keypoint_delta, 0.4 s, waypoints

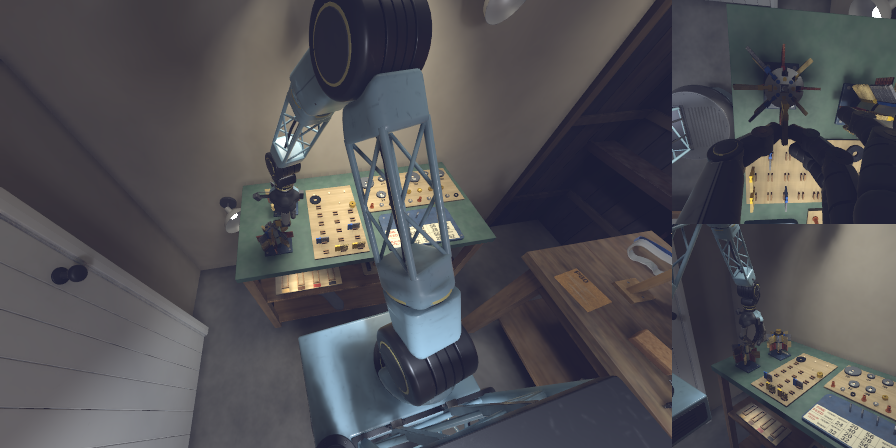R -196 726 594, -14 99 3, -17 -6 98, 3, tips 0 -14 176, 30 79 178, 0 13 178, -30 19 178. Camera 903, 0 79 62, 100 0 0

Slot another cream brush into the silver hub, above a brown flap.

R500520498500501507501501498t500511495i500500500m500485494r500500500
